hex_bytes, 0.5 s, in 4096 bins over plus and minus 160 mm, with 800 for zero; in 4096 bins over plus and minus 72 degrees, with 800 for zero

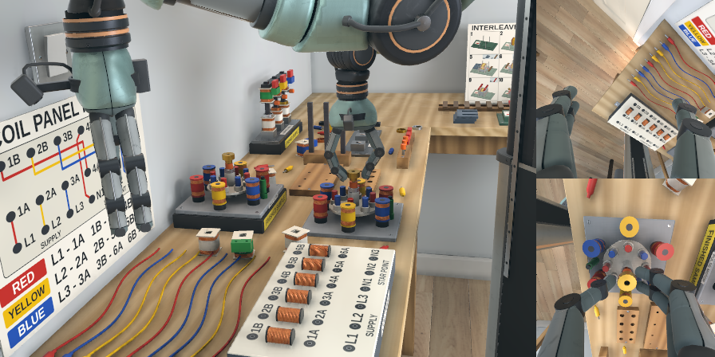R 149 382 1129, 2 100 0, -98 2 19, 26, tips 0 -22 146, 12 21 146, -12 22 147. L -162 207 581, 0 100 0, -34 0 94, 126, tips 0 75 145, 12 -74 147, -12 -74 147. Base. Camera 1288, -2 32 95, 100 5 0

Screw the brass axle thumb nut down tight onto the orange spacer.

7E680B8047FF801199C9E800800800800800800800800800800800800800800800000800800800800800800800800800800800800
